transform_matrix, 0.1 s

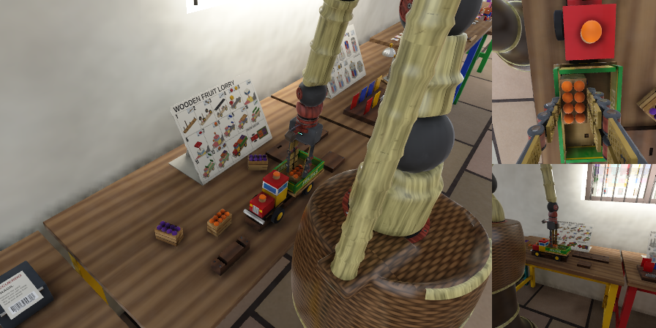R 413 -110 138, 0 0 -100, 96 28 0, 39. Base. Camera -237 570 871, 64 -46 -62, -55 -83 4
matrix: -0.280 0.960 0.004 0.413 0.960 0.280 -0.001 -0.110 -0.002 0.004 -1.000 0.138; gripper: 0.039
base: 0.000 0.000 0.000

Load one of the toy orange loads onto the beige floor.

matrix: -0.280 0.960 0.007 0.414 0.960 0.280 -0.001 -0.110 -0.003 0.007 -1.000 0.135; gripper: 0.029
